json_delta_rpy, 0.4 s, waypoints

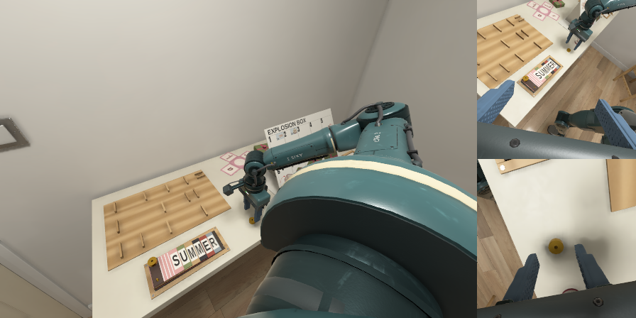R 299 -427 53, 0 0 -100, 94 -35 0, 50. L 345 49 337, 3 -79 -61, -98 -15 14, 110. Base. Camera 83 -70 570, 50 -65 -57, -79 -61 0

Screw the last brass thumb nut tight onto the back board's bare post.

{"right": {"position": {"x": -3.1, "y": -6.5, "z": -4.7}, "rotation": {"roll": -0.2, "pitch": 0.2, "yaw": 0.3}, "grip": 0.46}, "left": {"position": {"x": 0.1, "y": 0.3, "z": 0.3}}, "base": {"forward": -0.1, "left": 0.2, "turn_left": 0.0}}
